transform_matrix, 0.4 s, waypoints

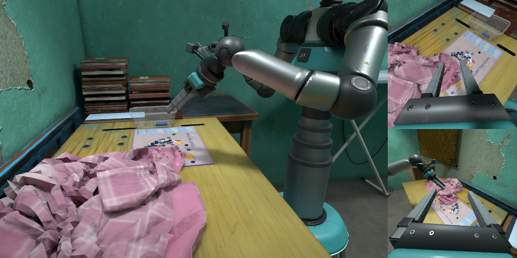R 380 -152 298, 64 75 -14, 76 -65 0, 80. L 525 105 160, 54 -50 -68, -66 -75 2, 38. Camera 576 809 337, -14 -93 -33, -99 15 -1
right matrix: 0.084 0.762 0.642 0.380 0.107 -0.648 0.754 -0.152 0.991 0.005 -0.136 0.298; gripper: 0.080
left matrix: 0.518 -0.661 0.543 0.525 -0.436 -0.750 -0.498 0.105 0.736 0.022 -0.676 0.160; gripper: 0.038

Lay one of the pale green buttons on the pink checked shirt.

right matrix: 0.084 0.762 0.642 0.380 0.106 -0.647 0.755 -0.152 0.991 0.005 -0.135 0.298
left matrix: 0.651 -0.677 0.344 0.461 -0.592 -0.736 -0.328 -0.033 0.475 0.010 -0.880 0.097; gripper: 0.034
